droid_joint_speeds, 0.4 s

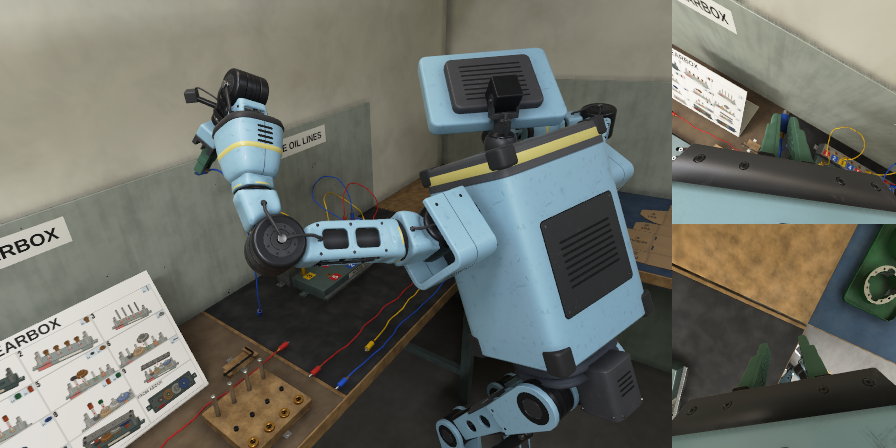R joints 144 70 -116 136 87 -85 -80, 381 -314 157, 15 -10 -98, -58 -82 -1, 40. L joints 158 80 -80 97 69 -113 -141, 411 597 479, 52 40 -75, 60 -80 -1, 11. Torso joints 421. Base. Camera -524 823 760, 78 -46 -44, -54 -84 -8

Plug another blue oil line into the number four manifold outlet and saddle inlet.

[-0.02, 0.00, -0.01, 0.00, -0.01, 0.01, 0.00, 0.64, 0.47, -0.15, -0.26, 0.16, 0.58, -0.05, 0.04, 1.00, 0.004, 0.000, 0.000, 0.000]
